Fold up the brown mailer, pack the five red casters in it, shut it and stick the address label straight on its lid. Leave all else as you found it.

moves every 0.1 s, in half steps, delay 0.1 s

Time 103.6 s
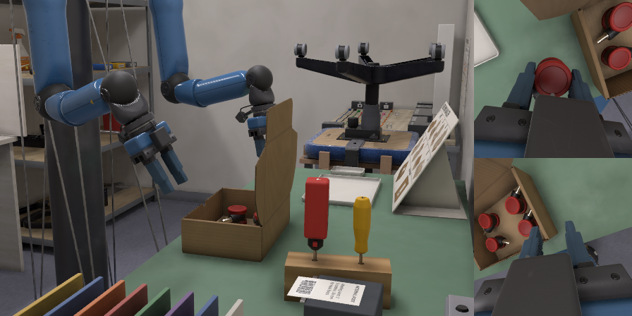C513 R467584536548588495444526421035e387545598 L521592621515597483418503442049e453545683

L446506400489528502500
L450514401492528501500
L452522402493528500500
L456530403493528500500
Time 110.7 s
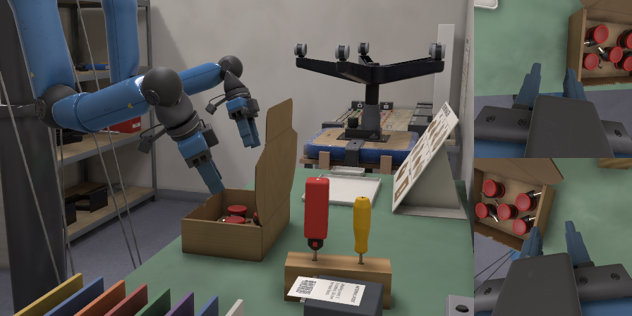C513 R489579522539587530523522405035e405542552 L511581634525589461450477416035e421545670

R516488477500464493500 L526492491498538496500
R515490476500464493500 L527490492496536495500
R513492478500464493500 L526488491496536495500
R511492481501464491500 L525488489496536495500
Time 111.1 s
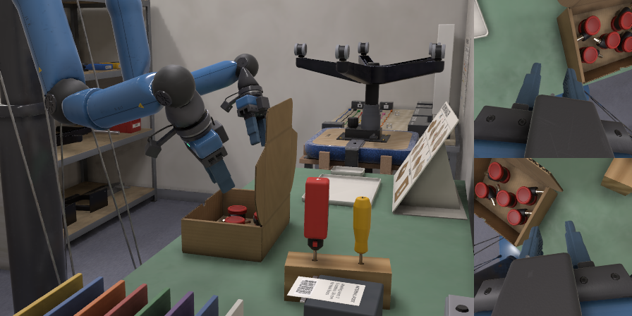C513 R493577517534585540549521416035e414537544 L517579632515587454428478434035e432544669

R510490485501466488500 L527488490496536492500
R513488489502466487500 L524488490496536492500
R516488492502466487500 L523488489495536494500
R517486493505466486500 L523488489493536493500
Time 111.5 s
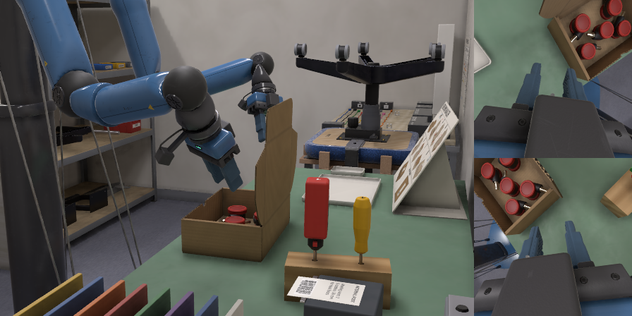C513 R495575514529582549569517430035e418534538 L522577630507586449413480455035e440543668

R521484495506466485500 L525486489491536491500
R524482497506468485500 L526486487491534491500
R527482500509468484500 L528484488490534490500
R527486504510470483500 L528484488487534491500
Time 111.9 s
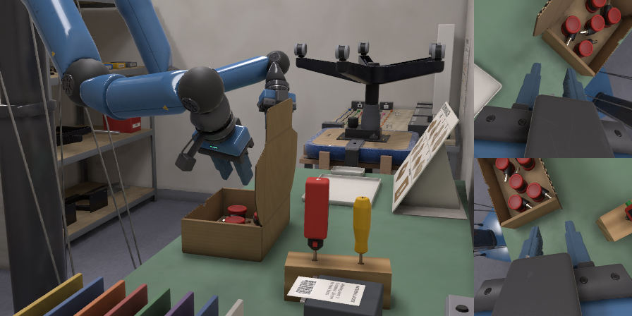C513 R501571513524576561588509454035e428525530 L528574627496581442402484485035e453538668

R522502513504476483500 L529484486487534491500
R518516523502484487500 L530486485488532489500
R510514517500492493500 L529488484486532488500
R503504507500498497500 L526492481484530488500
